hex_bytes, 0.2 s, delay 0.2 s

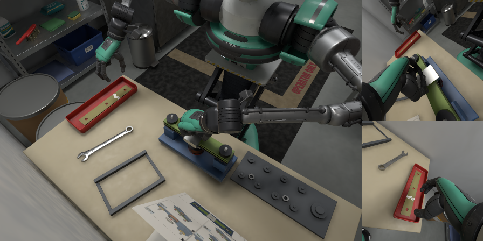R -273 589 669, 1 100 0, -75 1 -67, 54, tips 15 12 125, 24 81 125, 7 81 125, -10 40 66, -22 39 60. L 30 589 385, 1 100 0, 71 -1 -70, 5, tips 17 -33 107, 18 -60 108, 6 -45 63, -10 -42 56, -22 -42 51. Base. Camera 1542, -2 80 60, 100 3 0

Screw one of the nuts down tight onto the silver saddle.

80080080080080080070D8008008008008008008008008008008008008008008008087F98018077F9B8DFFF800800800800800800800800800800800800800800800800800800
